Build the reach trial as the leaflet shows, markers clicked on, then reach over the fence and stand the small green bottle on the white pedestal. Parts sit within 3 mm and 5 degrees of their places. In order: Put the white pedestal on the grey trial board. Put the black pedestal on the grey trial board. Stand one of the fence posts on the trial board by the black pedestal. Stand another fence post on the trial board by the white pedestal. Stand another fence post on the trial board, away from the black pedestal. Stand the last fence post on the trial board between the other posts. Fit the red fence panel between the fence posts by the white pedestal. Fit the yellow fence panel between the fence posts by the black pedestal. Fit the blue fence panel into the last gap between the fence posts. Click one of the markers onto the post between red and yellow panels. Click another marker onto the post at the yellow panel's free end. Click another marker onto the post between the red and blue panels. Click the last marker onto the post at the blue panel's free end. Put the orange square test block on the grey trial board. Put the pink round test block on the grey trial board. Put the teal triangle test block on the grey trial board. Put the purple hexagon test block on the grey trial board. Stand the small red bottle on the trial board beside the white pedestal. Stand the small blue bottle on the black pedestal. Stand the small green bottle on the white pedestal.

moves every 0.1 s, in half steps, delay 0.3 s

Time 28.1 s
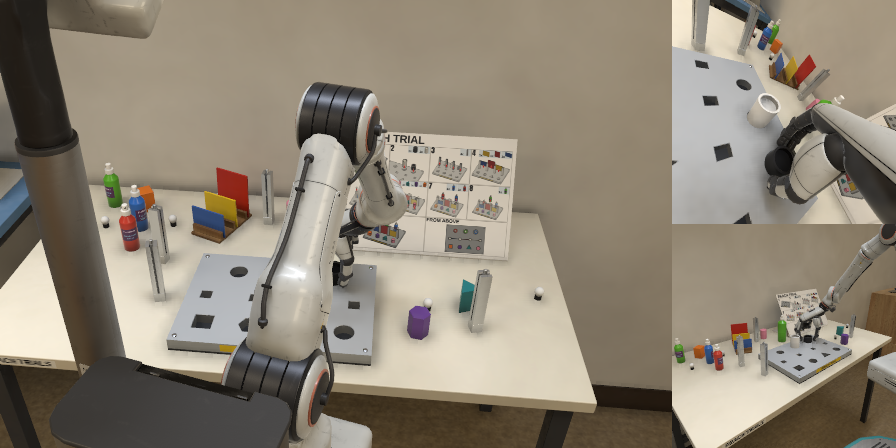C534 R503733544500600500444500583058t521527677i534606679m509606678r486558588l469556580e502596450

R500482497r500501501l501499501
R500472497l501499501
R501468499l501499501
R505466497
R511464494
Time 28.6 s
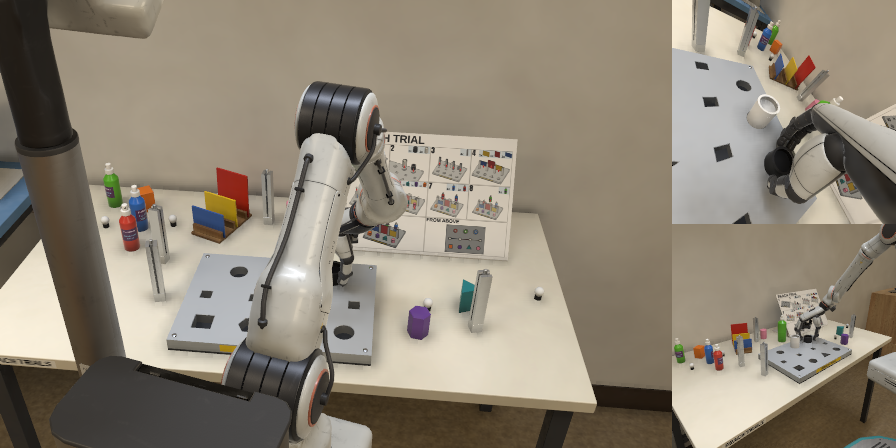C534 R503731544500600500444500583057t521528677i534606679m509606678r486557593l469556584e501594448

R526460486500502500500
R551458476499506501500
R573454469499512501500
R587456463500514500500
R590460460500516500500
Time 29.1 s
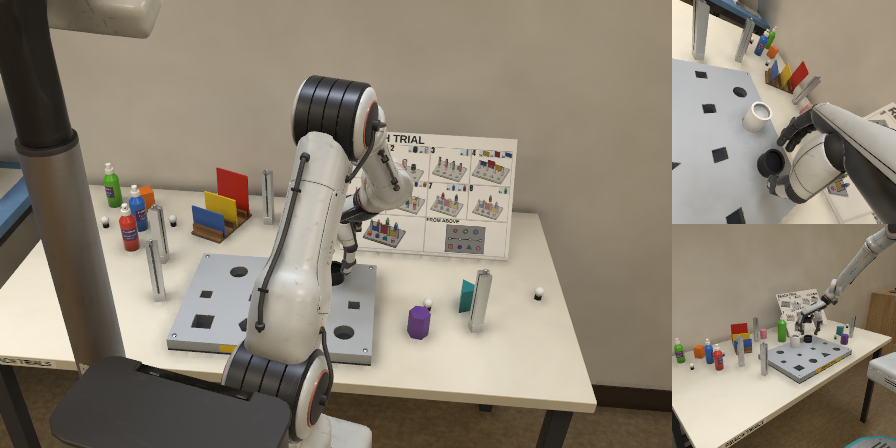C534 R506723543500600501444500583057t521528677i534606679m509606678r486557594l470555584e501591444

R591464458497518500500
R591466458497518500500
R593466459499518499500
R593466459499518499500
R593466459499518499500
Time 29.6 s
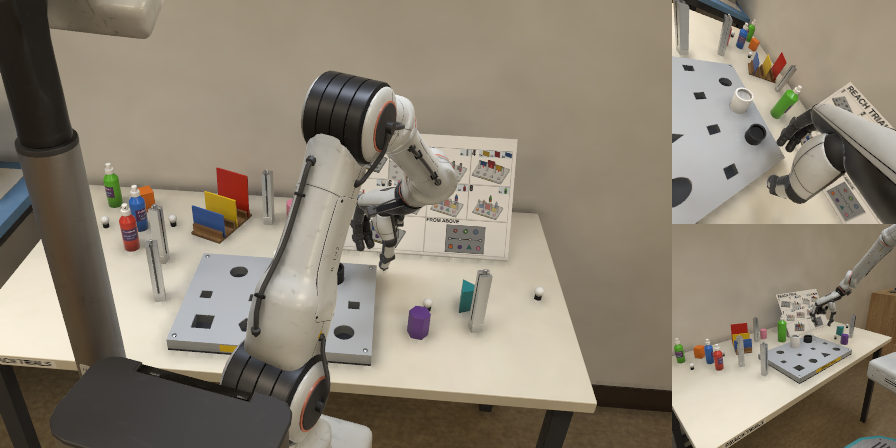C534 R528712534499600501456499590057t521528677i534606679m509606678r486557594l470555584e505586433

R594468458499518499500
R593470459499518499500
R594472461499518499500
R591476458497516500500
R583480461499514499500
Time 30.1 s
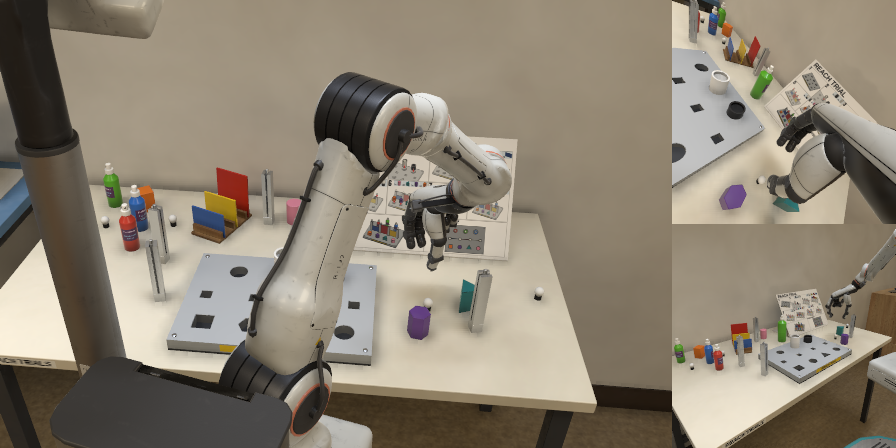C534 R553703523499600501472499596057t521528677i534606679m509606678r486557594l470555584e510584426

R568488469499510499500
R550498477
R532508485499502499500
R518510492
R505512497
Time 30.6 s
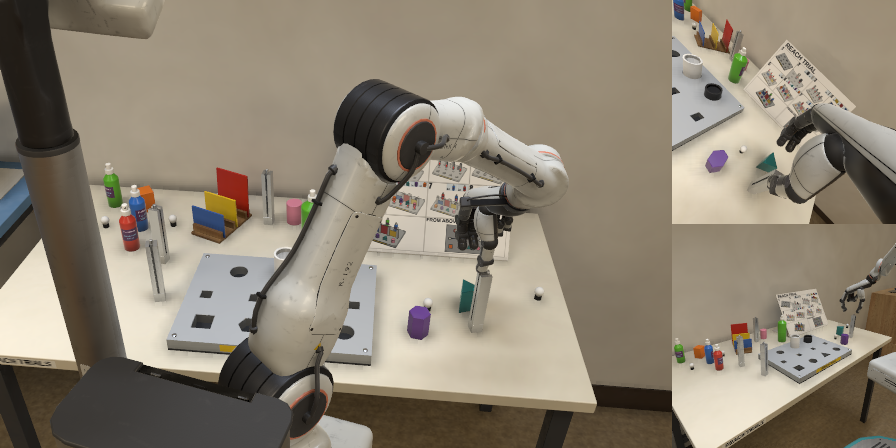C534 R576697513499600501486499599057t521528677i534606679m509606678r486557594l470555584e516585422

R500510497
hold
R499498499
hold
hold
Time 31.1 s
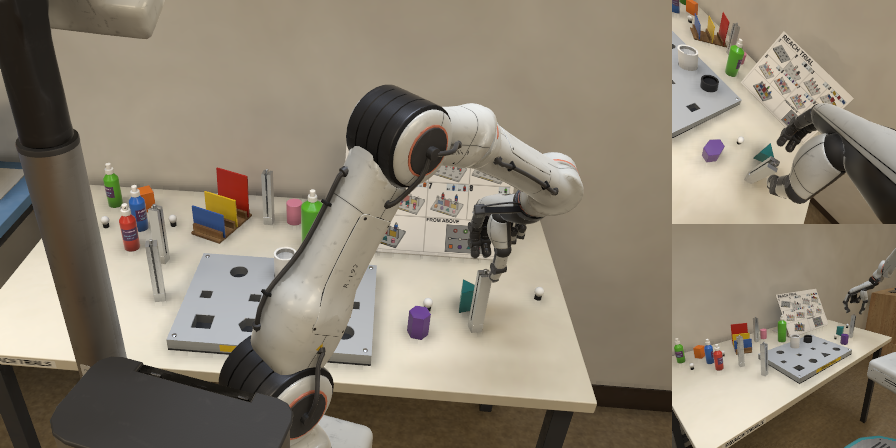C534 R581700511499600500486500599057t521528677i534606679m509606678r486557594l470555584e519587423

hold
hold
hold
R497498500
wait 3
R496508496t500506500i500492500m500494500
R494520497
R494530497500500497500t500505500i500492500m500494500
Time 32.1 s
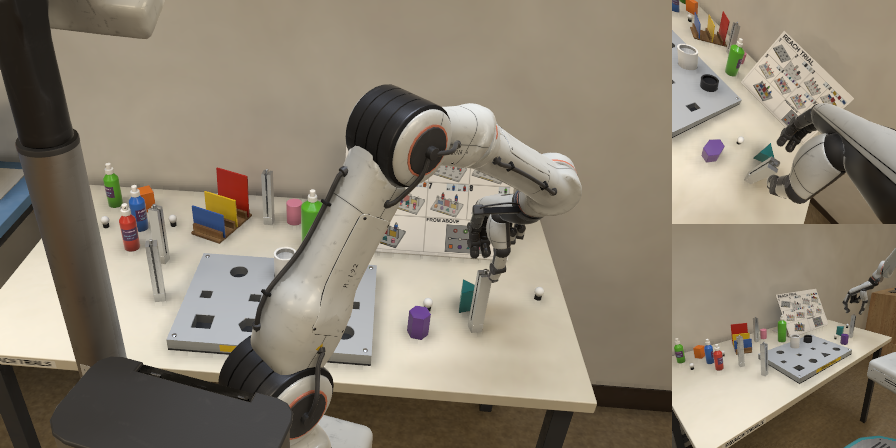C534 R581700511499600500486500599057t521528677i534606679m509606678r486557594l470555584e519587423

R497534497t500505500i500492500m500494500
R499528499t500505500i500492500m500494500
R499522499t500505500i500492499m500494500
R499512499t500505500i500492499m500494500
R499508499t500506500i500493500m500494500
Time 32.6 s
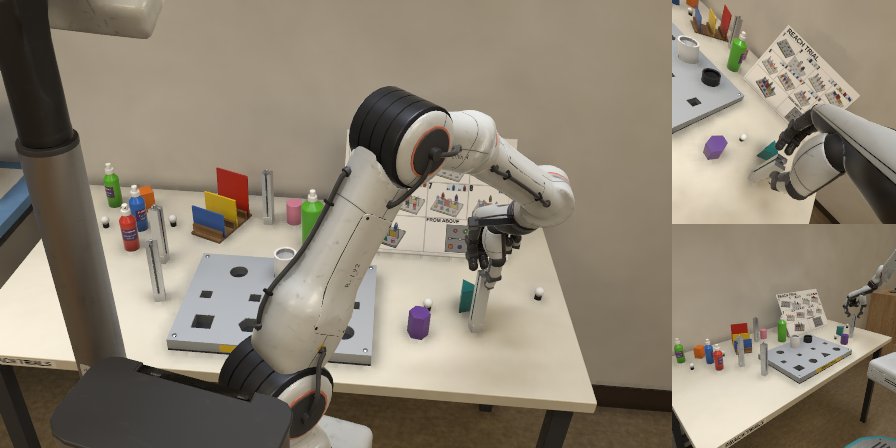C534 R580708511501600500486500599036t521536677i534592679m509595678r486557594l470555584e521588425

Rt500506500i499495500m500494500
Rt500506500m500494500
Rt500500499i499499499m500494499
Rt500503499i500497499m500499499
Rt501516495i499492497m499495497r500500498l500500499
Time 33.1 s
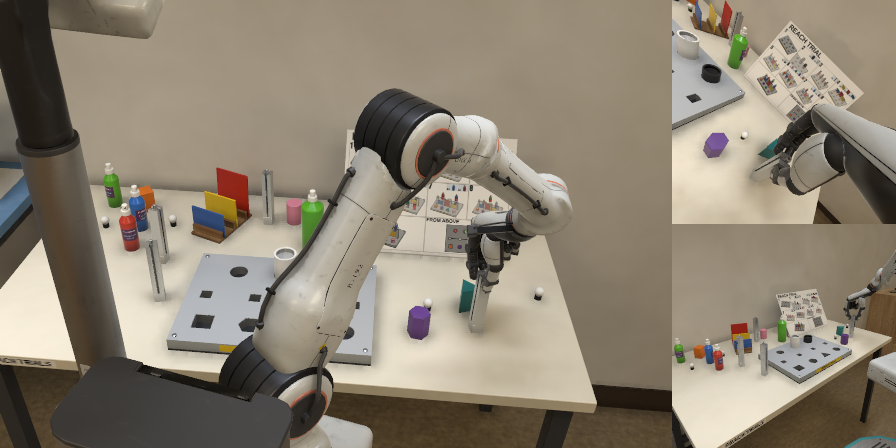C534 R580710511501600500486500599022t521542677i534584679m509587678r486557594l470555584e521589425

Rt503530491i498486496m499490495r500500496l501500496
Rt504538487i497482494m499484493r500500496
Rt504536487i496481493r500500496l501501496
Rr500500496l501501496
Rr499500496
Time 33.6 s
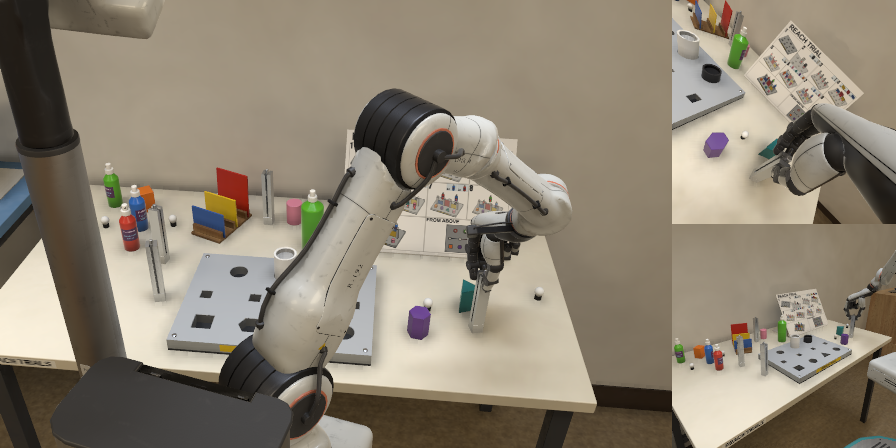C534 R580710511501600500486500599018t521545676i534583678m509585678r486557591l470555582e521589425

Rr499501496l500501497
Rr500501496l500501497
hold
R499486499r500501497l500501497
R498472496
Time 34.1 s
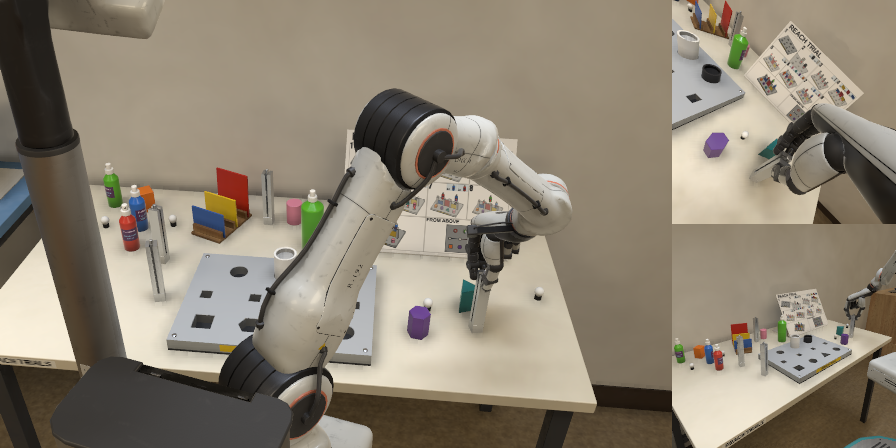C534 R580710511501600500486500599017t521546677i534584679m509585678r486557584l470557576e521589425

R497448495500504500500r499502498l500501498
R495430493500510500500
R494420495500514500500
R494424495500514500500r500502499l500501500
R496440496500510500500
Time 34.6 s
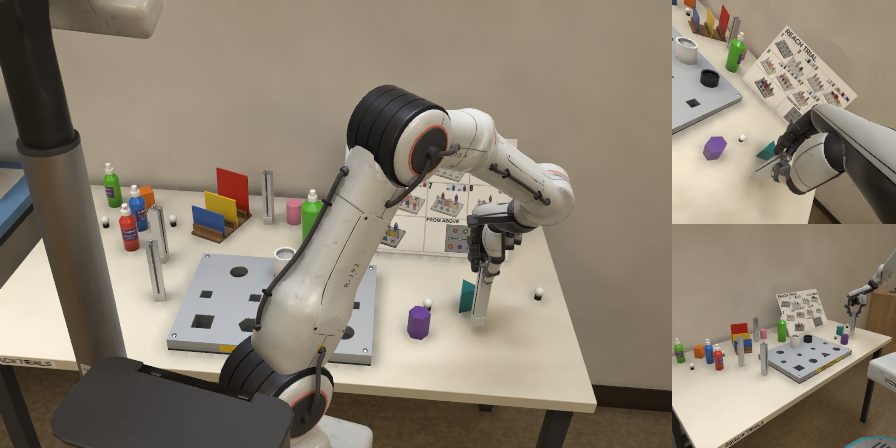C534 R580703511501600500489500599017t521546677i534584679m509585678r486559580l469559572e519587423

R497460495
R497480497499502501500
hold
R499498499
hold
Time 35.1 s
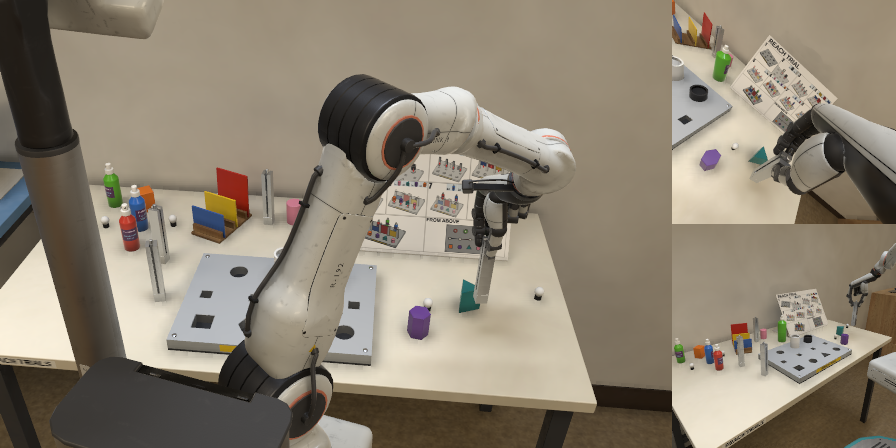C534 R579688510501600500498500600017t521546677i534584679m509585678r486561580l469560572e511582417

hold
B499507500
B498518500
B497531500
B495542500
B494552500
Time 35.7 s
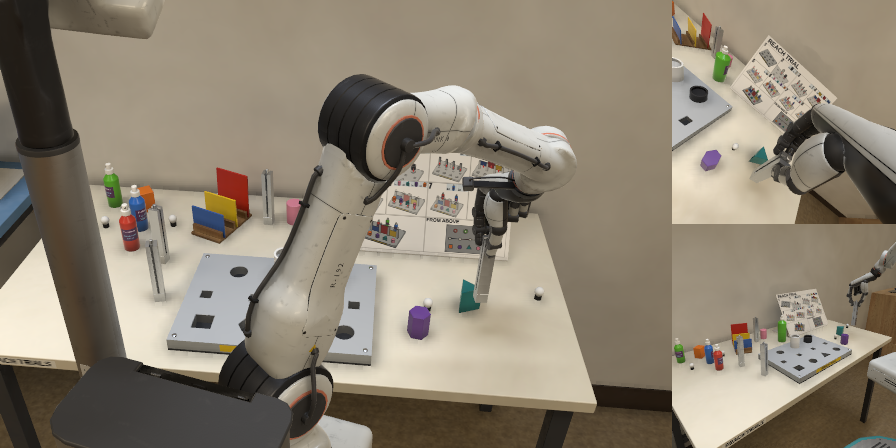C534 R578688510500600500498500600017t521546677i534584679m509585678r486561580l469560572e508582418

B493558500
B493562500
B493563500
B493562500
B494556500
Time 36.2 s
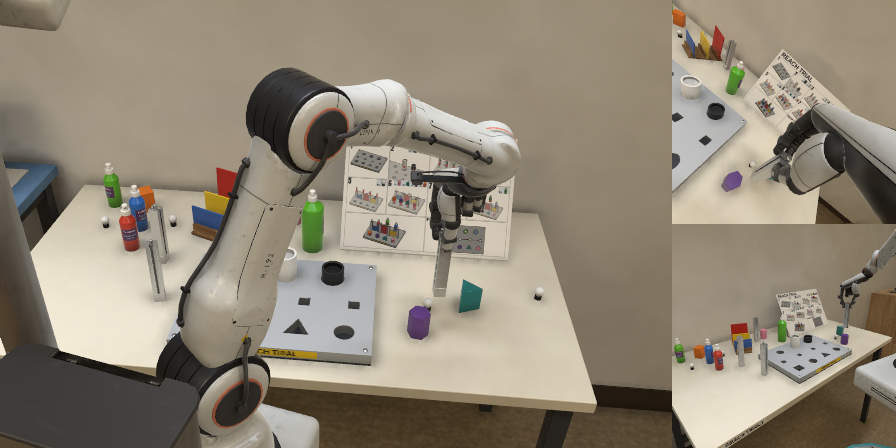C534 R555688515500600500498500600017t521546677i534584679m509585678r486561580l469560572e486581422

B494549500
B495539500
B497527500
B499515500
hold
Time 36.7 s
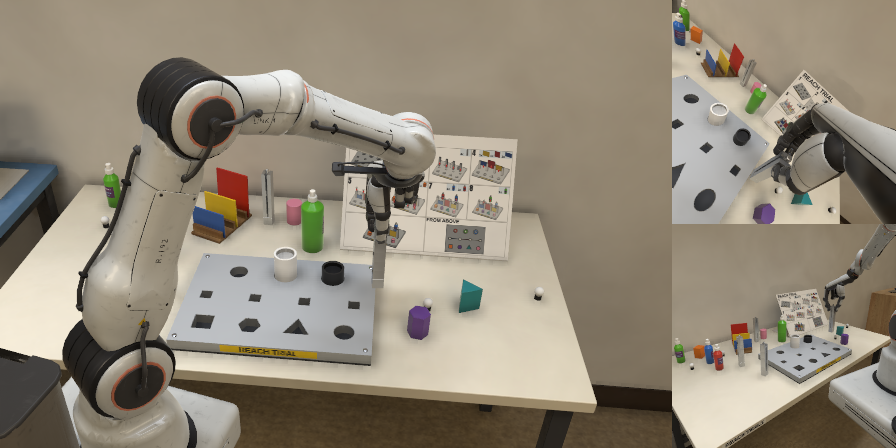C534 R524687521500600500498500600017t521546677i534584679m509585678r486561580l469560572e455581429

Rt504534487i496480492
hold
hold
hold
R496512496500506500500
